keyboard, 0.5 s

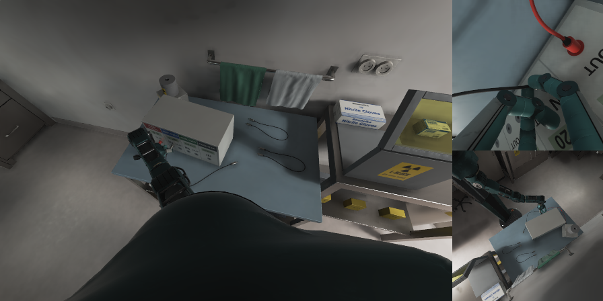R -300 755 446, 22 81 55, 29 -59 75, 16, tips 0 30 106, 8 5 152, -8 5 152. Base. Camera 812, 0 86 52, 100 0 0

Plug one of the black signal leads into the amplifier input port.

> a4 f1 s7 x15 index 9 5 6 middle -7 4 6 B 0 0 -0.1
